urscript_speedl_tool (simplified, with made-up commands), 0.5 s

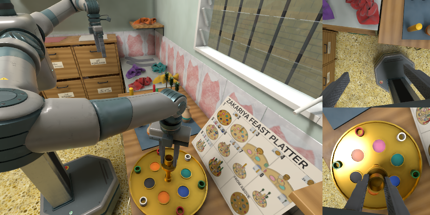R 28 506 376, 0 100 0, 96 0 -28, 35. L -400 308 1081, 0 100 0, 51 0 -86, 128. Base. Camera 633, 0 57 82, 100 0 0

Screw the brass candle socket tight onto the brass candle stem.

right: speedl(in_tool([0.001, 0.000, -0.001, 0.00, 0.00, -0.80]), a=5)
right: rq_move(161)
left: speedl(in_tool([0.000, 0.000, 0.000, 0.00, 0.00, 0.00]), a=5)
left: rq_move(0)
set_base([0.000, 0.000, 0.000])
